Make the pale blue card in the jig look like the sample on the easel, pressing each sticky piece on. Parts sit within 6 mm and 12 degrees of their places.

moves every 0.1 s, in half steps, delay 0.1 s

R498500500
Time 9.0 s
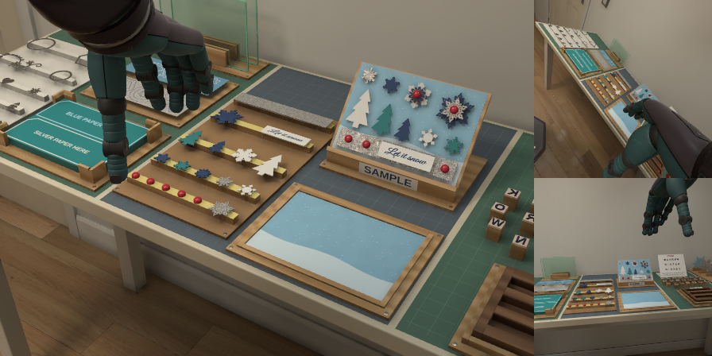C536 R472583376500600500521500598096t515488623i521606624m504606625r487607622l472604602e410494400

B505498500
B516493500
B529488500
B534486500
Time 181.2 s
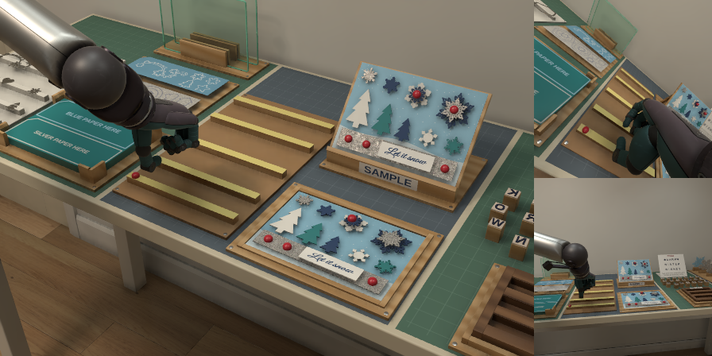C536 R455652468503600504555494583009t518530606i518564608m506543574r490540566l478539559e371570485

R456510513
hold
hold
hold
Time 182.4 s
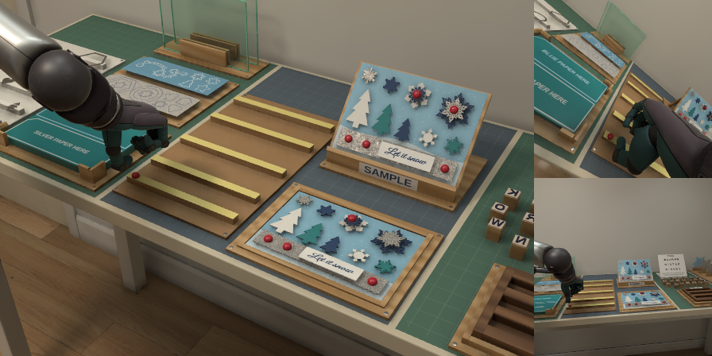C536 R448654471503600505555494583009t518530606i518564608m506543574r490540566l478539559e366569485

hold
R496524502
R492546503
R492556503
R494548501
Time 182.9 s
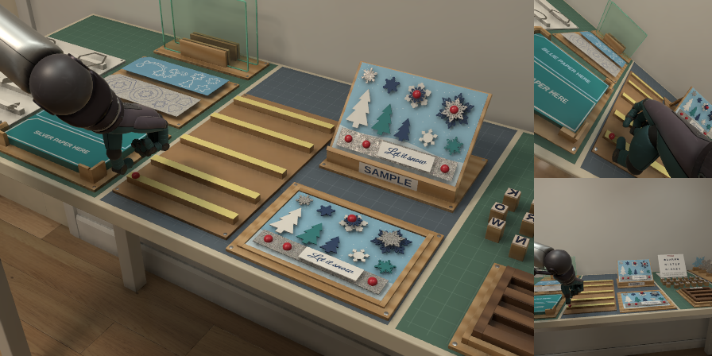C536 R448657471503600505555494583009t518530606i518564608m506543574r490540566l478539559e366571485

hold
R498514498
hold
Rt500505500i500495500
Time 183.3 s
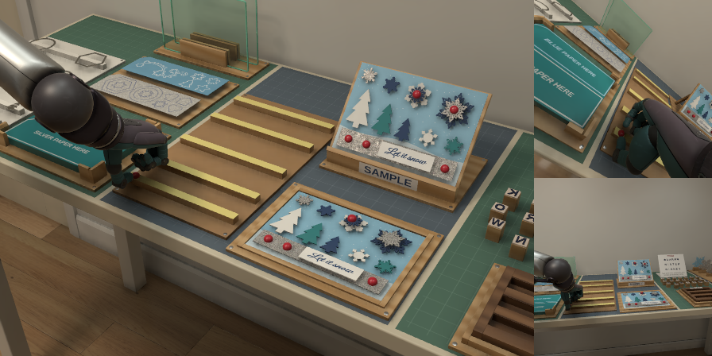C536 R447663471503600505555494583009t518530606i518564608m506543574r490540566l478539559e366575484

hold
Ri501495500
Ri501495500
Rt500496500i501495500
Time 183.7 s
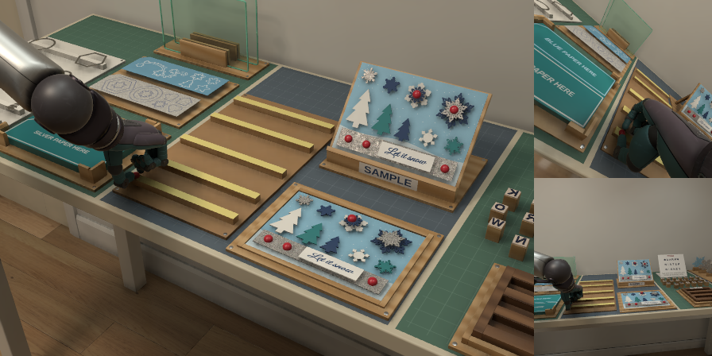C536 R447663471503600505555494583002t518534606i518559608m506543574r490540566l478539559e366575484

Rt500498500i500499500
Rt500501499i500498498r500500499
Rt500504498i500497497m500500497r500500497l501500498
hold
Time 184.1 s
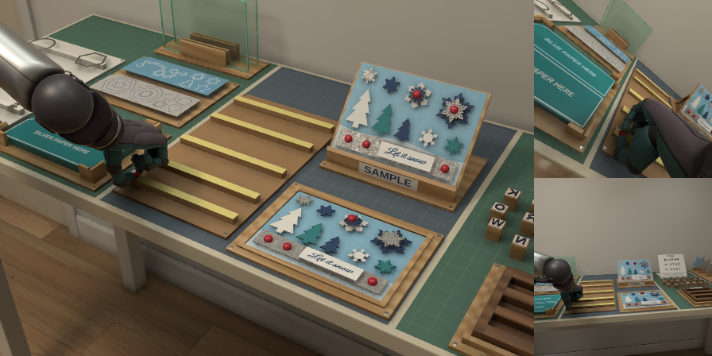C536 R447663472503600505555494583002t518533606i519557608m506543574r490540566l478539559e366575484

Rt501504498i501495498m500500497r500500497l501500497
Rt500503499i500496499m500500497r500500497
R502494498t500502499i500497499m500500497r500500497l500500498
R502490498m500500497r500501498l500501498
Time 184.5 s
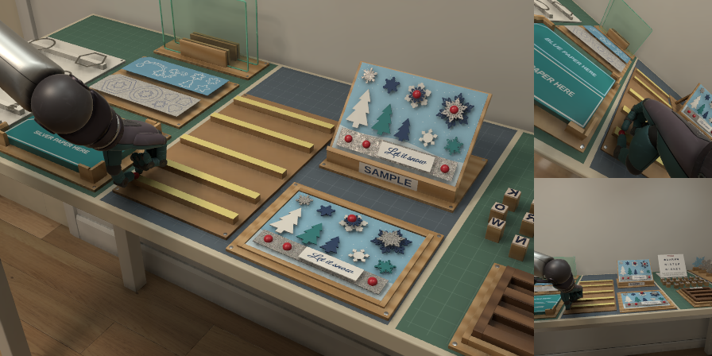C536 R447663471503600505555494583001t518534606i518557608m506544570r490540562l479540556e366575484

R502478498
R504468496t500503499i501496499r500501499
R523462488
R551460477
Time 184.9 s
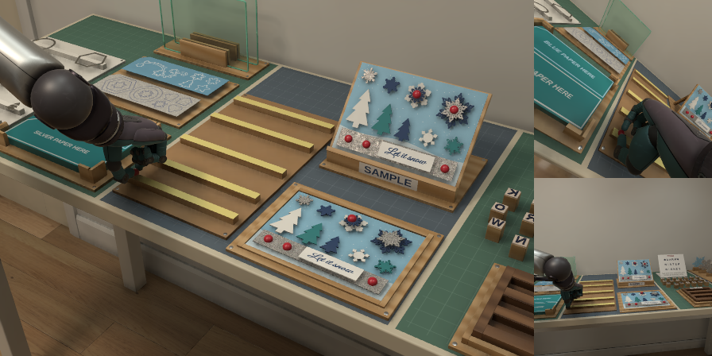C536 R447660472503600505555494583001t518534606i518557608m506544567r490541560l479541554e366573484

R584464463e586506505
R612468454e617518500
R627474445
R635478442
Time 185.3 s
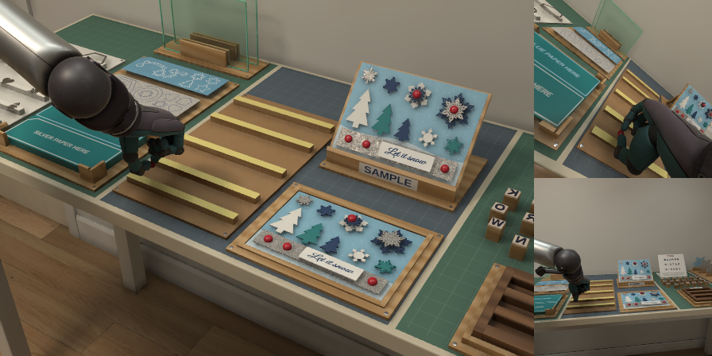C536 R459654467503600505555494583001t517534607i519556609m506544567r490541560l479541554e381574485

R637484440
R639488440r499501499e642520467
R639492440500500498500i500496497e637522458
R637494438t500504498m500501499l500500499e632524450
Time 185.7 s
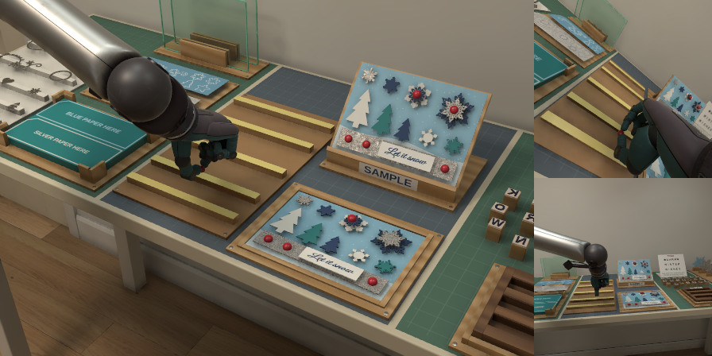C536 R480652458503600505555494583001t517534607i519556609m506544567r490541559l479541554e403576481

R637496438t501505498i501495497m500501498r500501498l500501498e629522441
R637500440t501506497i501494497m500501497e626520433
R637502440r500501498l500501498e620518426
R637506440i501493496m500500498r500501498e617516418
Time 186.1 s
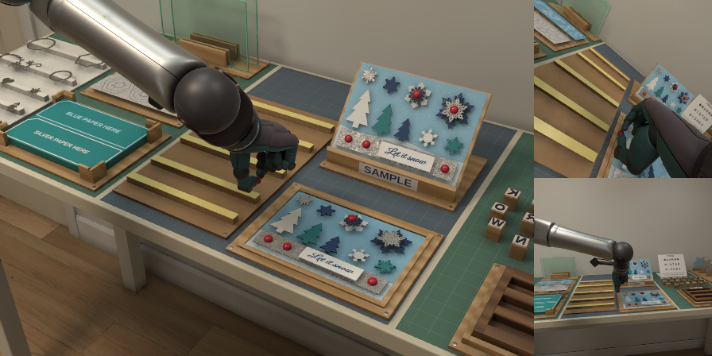C536 R498652451503600505555494583001t518534607i519556608m506545565r490542558l478541552e418579474

R637508440e610520411
R635512440t500507496e609520401
R635516442e604518392
R631520444e597522386
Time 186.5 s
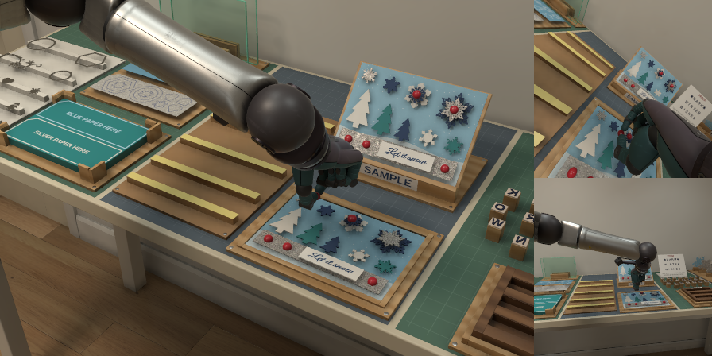C536 R522653441503600505555494584001t517534607i518556608m506545563r490543556l478542551e439582457

R616524448500500498500e582522388
R597522458e567520399
R563516473e544516428
hold
